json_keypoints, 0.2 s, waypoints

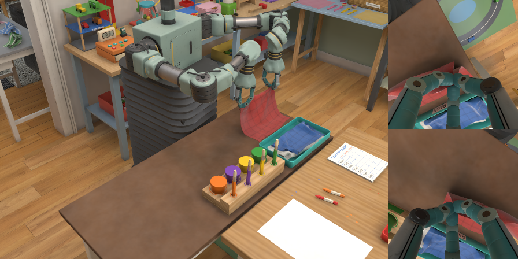R 410 8 141, -1 -10 -99, 11 99 -10, 0, tips 0 -5 147, 8 3 147, -7 2 147. L 435 228 140, 1 7 -100, 11 99 7, 0, tips 0 6 145, 6 -3 143, -9 -5 143. Base. Camera 1139 -1188 1009, -52 62 -59, 77 63 -1
{"right": {"points": [411.1, 20.4, 259.9, 408.6, -1.8, 141.6, 410.9, 18.0, 139.5], "thumb": [0.0, -5.2, 146.8], "index": [7.6, 2.6, 147.0], "middle": [-6.9, 2.1, 147.4]}, "left": {"points": [433.5, 220.4, 259.8, 435.9, 238.3, 140.7, 433.7, 218.5, 139.4], "thumb": [0.0, 5.8, 144.5], "index": [6.0, -2.9, 143.4], "middle": [-8.6, -4.6, 143.3]}, "base": [0.0, 0.0, 0.000]}

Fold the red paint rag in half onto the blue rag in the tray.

{"right": {"points": [453.6, 16.7, 299.9, 448.5, -20.2, 183.2, 455.5, 28.1, 177.9], "thumb": [0.0, 17.1, 131.6], "index": [-21.9, -12.5, 123.8], "middle": [21.9, -13.1, 124.0]}, "left": {"points": [475.6, 215.5, 299.7, 478.1, 234.1, 180.8, 475.8, 214.3, 179.3], "thumb": [0.0, -6.5, 137.4], "index": [-10.0, 6.1, 132.2], "middle": [6.2, 3.8, 134.0]}, "base": [0.0, -0.2, -0.001]}
